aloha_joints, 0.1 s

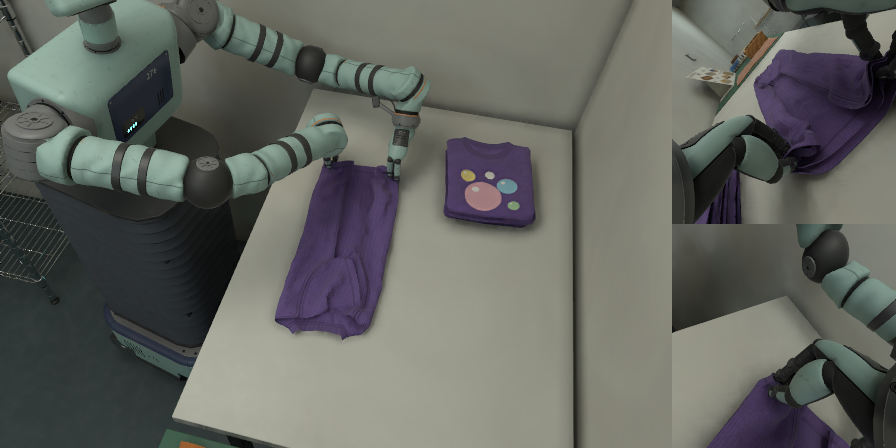R joints 94 6 -84 61 -82 56 121, 434 208 29, 0 0 -100, -27 96 0, 0, tips 13 29 105, 19 41 105, 3 41 105. L joints 51 39 -14 70 109 -105 -25, 584 246 27, 0 0 -100, -26 96 0, 0, tips 14 -35 102, 18 -47 104, 3 -47 104. Torso joints 222. Base. Camera 872 -654 1018, -27 55 -79, 90 44 0
[0.890, 0.678, -0.244, 1.228, 1.904, -1.832, -0.435, 0.00, 0.014, -0.035, 0.102, 0.018, -0.047, 0.104, 0.003, -0.047, 0.104, 1.649, 0.105, -1.461, 1.065, -1.431, 0.980, 2.120, 0.00, 0.013, 0.029, 0.105, 0.019, 0.041, 0.105, 0.003, 0.041, 0.105, 0.222, 0.000, 0.000, 0.000]

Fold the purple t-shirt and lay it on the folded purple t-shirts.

[0.916, 0.688, -0.253, 1.225, 1.935, -1.855, -0.402, 0.00, 0.014, -0.045, 0.098, 0.017, -0.040, 0.101, 0.004, -0.045, 0.104, 1.668, 0.130, -1.453, 1.094, -1.427, 0.993, 2.131, 0.00, 0.015, 0.048, 0.098, 0.016, 0.030, 0.100, 0.004, 0.036, 0.102, 0.223, 0.000, 0.000, 0.000]
